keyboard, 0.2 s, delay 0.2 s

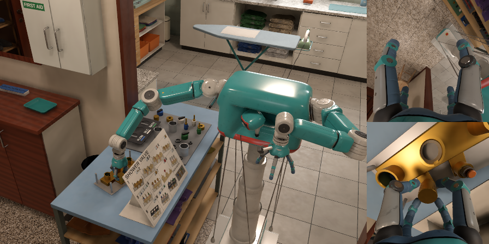R -302 1291 1424, 0 100 -1, 93 0 -38, 44, tips 0 -29 123, 29 0 123, 0 28 123, -29 0 123. L 400 957 1126, 0 100 0, -91 0 40, 126, tips 0 73 123, 73 0 123, 0 -73 123, -73 0 123. Base. Camera 1348, 1 55 83, 100 -2 0

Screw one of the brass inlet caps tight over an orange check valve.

R> a1 f1 q22 x10 thumb 0 1 0 index -1 0 0
